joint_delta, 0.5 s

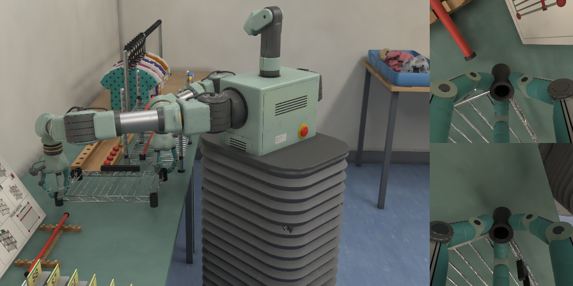R joints 84 -6 -98 87 -127 99 76, 413 130 79, 0 0 -100, -98 20 0, 21, tips 0 -18 145, 16 8 145, -17 9 145. L joints 89 66 -104 79 -114 89 35, 488 511 79, 0 0 -100, 66 75 0, 20, tips 0 18 146, 15 -9 145, -17 -9 146. Torso joints 277. Base. Camera -1018 1191 850, 69 -63 -35, -68 -74 0

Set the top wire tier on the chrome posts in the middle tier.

R642507560476608576361484t500522488i471485480m527484481 L676544496565429722478485t500476486i475518481m528516480 B500500500
